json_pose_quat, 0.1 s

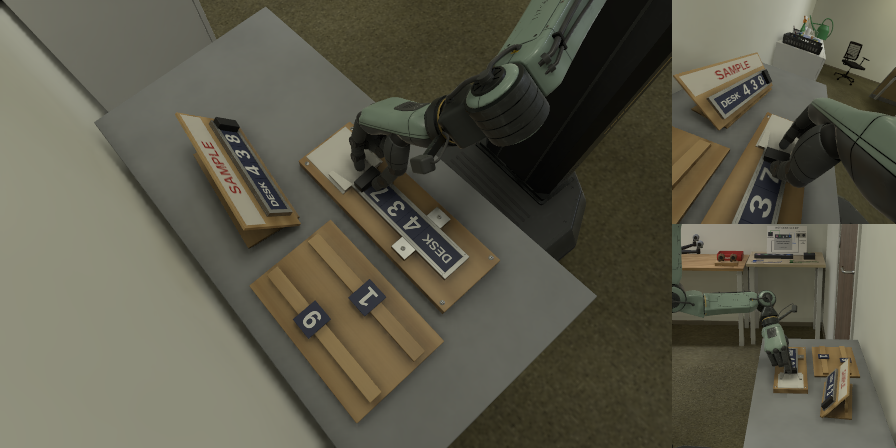R 462 -16 845, 34 -1 -94, 2 -100 2, 14, tips 20 32 148, 21 76 150, 8 53 77, -13 51 69. Base. Camera 665 256 1457, -16 -35 -92, -80 59 -9
{"arm": {"position": [0.462, -0.016, 0.845], "rotation": [0.006, 0.985, 0.012, 0.174], "gripper": 0.014, "thumb": [0.020, 0.032, 0.148], "index": [0.021, 0.076, 0.150], "middle": [0.008, 0.053, 0.077], "ring": [-0.013, 0.051, 0.069]}, "base": [0.000, 0.000, 0.000]}

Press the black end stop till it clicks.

{"arm": {"gripper": 0.015, "thumb": [0.020, 0.033, 0.148], "index": [0.021, 0.079, 0.150], "middle": [0.008, 0.053, 0.085], "ring": [-0.014, 0.050, 0.076]}}
